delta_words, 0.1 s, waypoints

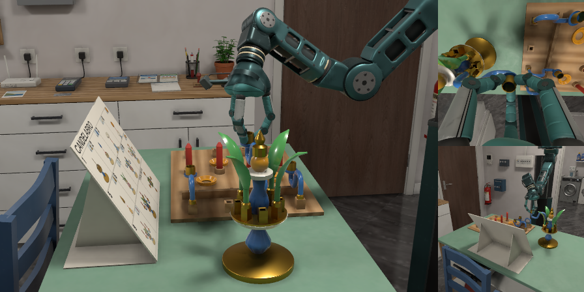R 60 338 1060, 0 100 -4, 42 3 91, 19, tips 0 -20 152, 13 8 151, -16 9 151. Base. Camera 571, 0 32 95, 100 1 0

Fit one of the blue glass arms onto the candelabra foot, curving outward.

R down 4 away 2 tipnear 2 close 15t500524487i474484481m527480480 B500500500
